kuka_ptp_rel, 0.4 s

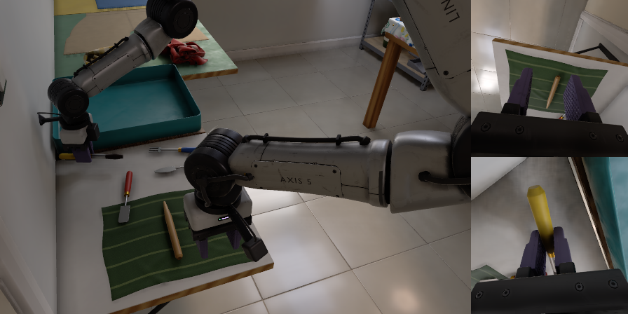R joints -15 8 -8 86 6 -70 39, 270 -244 44, 0 0 -100, -52 -85 0, 15. L joints -14 51 -49 121 20 -72 -43, 168 262 174, 0 0 -100, 98 -20 0, 44. Torso joints 746. Base. Camera 371 590 677, -44 -63 -64, -84 55 4

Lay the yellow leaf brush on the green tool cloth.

R: PTP_REL {A1 1.41, A2 6.35, A3 -8.17, A4 0.09, A5 4.38, A6 0.89, A7 7.81}
R: GRIP(0.0)
L: PTP_REL {A1 -0.03, A2 0.06, A3 0.02, A4 0.12, A5 0.01, A6 -0.06, A7 0.04}
